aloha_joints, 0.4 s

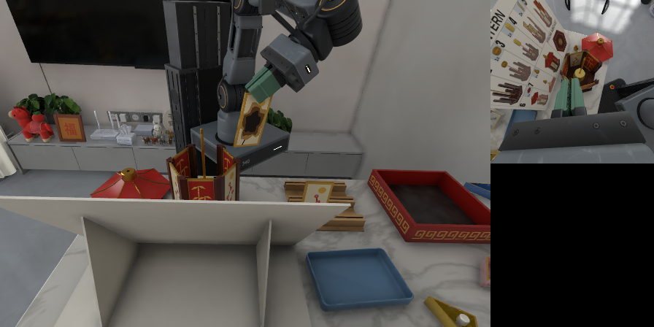R joints 15 9 91 -48 90 -88, 410 -243 310, -31 -69 -65, -95 29 15, 3. Torso joints 352. Base. Camera 744 -574 462, -61 56 -56, 66 75 4
[0.270, 0.162, 1.592, -0.845, 1.568, -1.532, 0.03, 0.352, 0.000, 0.000, 0.000]

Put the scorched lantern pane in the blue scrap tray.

[0.121, 0.381, 1.412, -0.968, 1.442, -1.860, 0.00, 0.352, 0.000, 0.000, 0.000]
